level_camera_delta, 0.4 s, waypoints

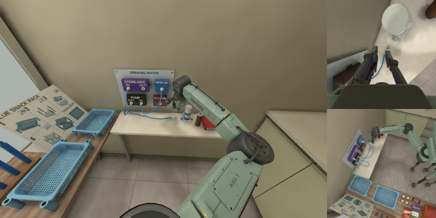R 92 463 601, 1 91 41, 34 38 -86, 20. Base. Head -16 38. Camera 565, 0 62 79, 100 0 0

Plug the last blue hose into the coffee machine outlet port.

R478541502483528511500 E503500
